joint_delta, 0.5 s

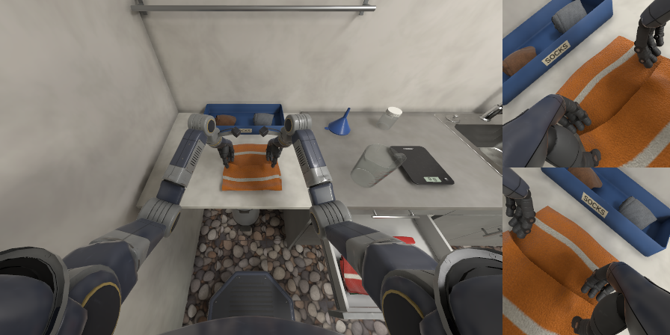R joints 1 46 -16 66 20 -90 8, 585 -87 317, -33 11 -94, 93 21 -31, 38, tips 15 20 125, 21 73 126, 4 73 125, -12 74 121, -28 76 109. L joints 9 47 -29 66 28 -88 12, 582 98 316, -34 -11 -93, -93 20 32, 38, tips 15 -20 124, 21 -74 126, 4 -73 125, -12 -74 121, -28 -76 109. Torso joints 651. Base. Head 0 52. Camera 110 0 883, 61 0 -79, 0 -100 0

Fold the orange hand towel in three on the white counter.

R496522499482486525507501t500500500i500500500m500500500r500500500l500500500 L493519503487483528512501t500501501i500500500m500500500r500500500l500500500 B500500500
